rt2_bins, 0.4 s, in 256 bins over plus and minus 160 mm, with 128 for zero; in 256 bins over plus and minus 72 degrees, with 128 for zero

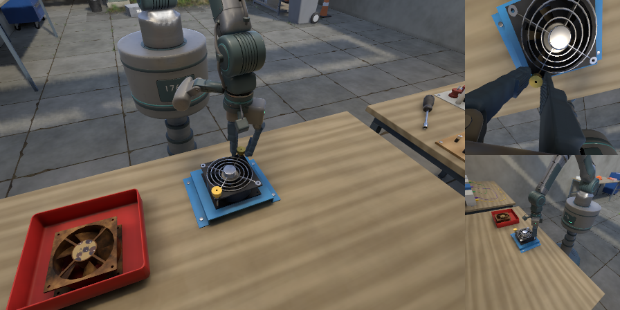R 601 53 80, 0 -1 -100, -58 -82 1, 22. Camera 1027 -148 503, -67 30 -68, 40 92 1

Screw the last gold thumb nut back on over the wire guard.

0 125 135 128 128 127 42 255
